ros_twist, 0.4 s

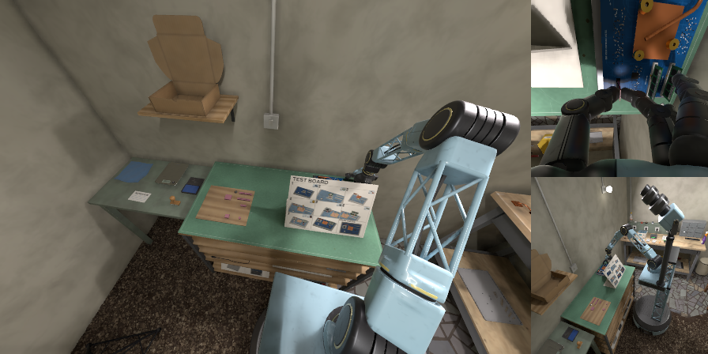R 794 -129 892, 10 1 -100, 99 11 10, 0, tips 0 -11 174, 30 95 176, 0 9 177, -30 97 176. Base. Head 15 48. Camera 15 224 1742, 65 17 -74, 26 -97 0

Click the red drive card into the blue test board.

twist: {linear: {x: 0.000, y: 0.000, z: 0.031}, angular: {x: 0.00, y: 0.00, z: 0.00}}
gripper: {position: 0.001}
thumb: {thumb_x: 0.000, thumb_y: 0.000, thumb_z: 0.000}
index: {index_x: 0.000, index_y: 0.000, index_z: 0.000}
middle: {middle_x: 0.000, middle_y: 0.000, middle_z: 0.000}
ring: {ring_x: 0.000, ring_y: 0.000, ring_z: 0.000}
cmd_vel: {linear: {x: 0.000, y: 0.000}, angular: {z: 0.000}}
head: {pan: 0.00, tilt: 0.00}
